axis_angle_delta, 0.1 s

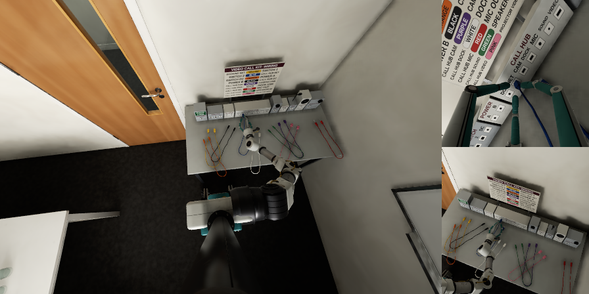R 710 -302 57, 97 0 -25, -25 0 -97, 28, tips 0 -20 200, 18 10 199, -18 10 200. Base. Camera 32 -16 1204, 36 -4 -93, -13 -99 0

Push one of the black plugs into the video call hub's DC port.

position: -3.5 3.2 0.7; rotation: 0.16 0.38 -0.91 3.3; gripper: 2.8; thumb: 0.0 -0.1 0.0; index: 0.0 0.0 0.0; middle: 0.0 0.0 0.0
base: 0.0 0.0 0.0
